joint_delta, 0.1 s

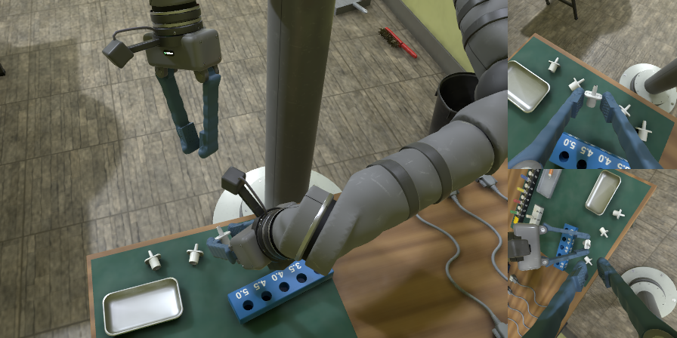R joints 87 28 -83 114 -138 97 -109, 513 2 206, 33 23 -91, -18 -93 -30, 16. L joints 66 30 -74 71 -100 90 -112, 574 63 65, -20 -58 -79, -89 44 -10, 27. Camera 892 239 694, -58 -23 -78, -36 93 -1

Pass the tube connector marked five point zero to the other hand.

R450469490469410450581500 L469499540434572518445497
